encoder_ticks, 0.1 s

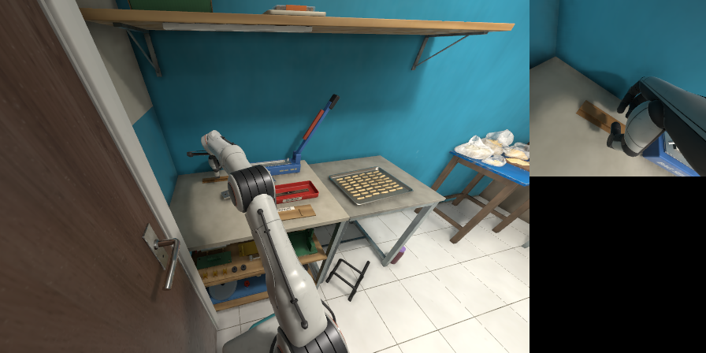R joints -4 46 56 -26 50 10, 887 39 836, 0 0 -100, 98 -21 0, 12, tips 24 43 155, 25 91 156, 9 62 105, -14 57 93, -30 55 84. Torso joints 341. Camera 23 122 1423, 74 -32 -59, -40 -92 0
2007,2576,2683,1747,2613,2156,12,24,43,155,25,91,156,9,62,105,-14,57,93,-30,55,84,341

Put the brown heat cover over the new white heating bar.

2007,2573,2698,1745,2592,2176,11,24,43,155,24,90,156,9,62,106,-14,57,93,-30,55,84,341
